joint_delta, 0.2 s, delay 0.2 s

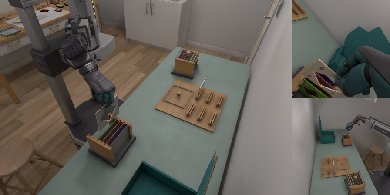R joints 44 104 81 23 -67 -50, 565 -406 247, 8 -20 -98, 100 1 8, 0, tips 15 42 121, 23 53 121, 6 53 122, -8 29 73, -17 27 69. Torso joints 624. Base. Camera 946 -758 747, -37 63 -69, 87 50 0

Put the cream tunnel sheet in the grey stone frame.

R520498514483474484500t507540471i495479490m499480487r499500497l503501502 B500500500
